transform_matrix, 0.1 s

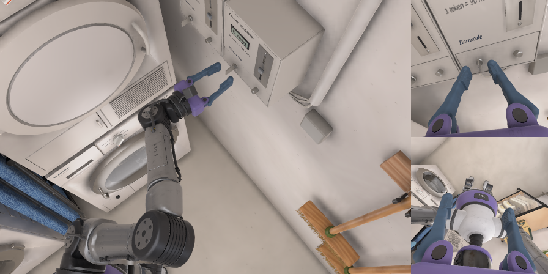R 304 52 133, 0 0 -100, 0 -100 0, 100. L 337 698 28, 71 71 -3, 71 -71 0, 34. Camera 382 217 942, -7 32 -94, 99 12 -3
right matrix: 1.000 -0.001 0.000 0.304 -0.001 -1.000 0.002 0.052 0.000 -0.002 -1.000 0.133; gripper: 0.100
left matrix: 0.025 0.706 0.708 0.337 0.020 -0.708 0.706 0.698 0.999 -0.004 -0.032 0.028; gripper: 0.034

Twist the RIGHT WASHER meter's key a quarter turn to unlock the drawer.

right matrix: 1.000 -0.001 0.000 0.304 -0.001 -1.000 0.001 0.052 0.000 -0.001 -1.000 0.133
left matrix: 0.025 0.707 0.707 0.349 0.019 -0.708 0.706 0.709 1.000 -0.004 -0.031 0.028
